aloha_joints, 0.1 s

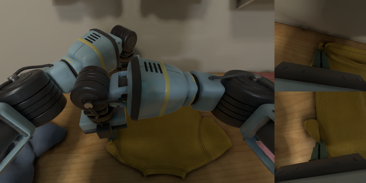R joints 117 -1 -86 94 -96 98 86, 417 81 16, 0 -5 -100, 14 -99 5, 3. L joints 116 -1 -73 40 65 -87 40, 705 45 16, 19 0 -98, 1 -100 0, 3. Torso joints 302. Base. Head 0 45. Camera 227 0 405, 71 0 -71, 0 -100 0
[2.029, -0.015, -1.267, 0.707, 1.136, -1.518, 0.694, 0.03, 2.047, -0.014, -1.494, 1.643, -1.675, 1.704, 1.505, 0.03, 0.302, 0.000, 0.000, 0.000, -0.001, 0.785]

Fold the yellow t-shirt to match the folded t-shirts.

[2.027, -0.017, -1.268, 0.701, 1.137, -1.515, 0.691, 0.00, 2.044, -0.013, -1.496, 1.641, -1.676, 1.701, 1.504, 0.00, 0.301, 0.000, 0.000, 0.000, -0.001, 0.784]
